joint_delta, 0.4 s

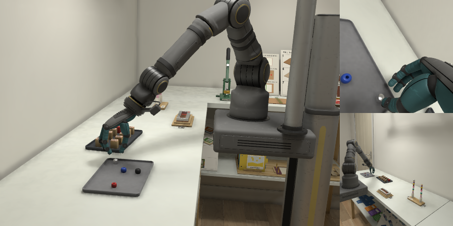R joints -65 36 -24 103 -17 10 45, 442 347 846, 0 1 -100, 93 36 0, 20, tips 13 23 105, 20 55 105, 6 55 105. Torso joints 517. Base. Camera 182 1262 1174, 12 -97 -23, -99 -13 3

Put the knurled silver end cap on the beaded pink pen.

R492545491499507463515501t500499500i500500500m500500500 B500500500
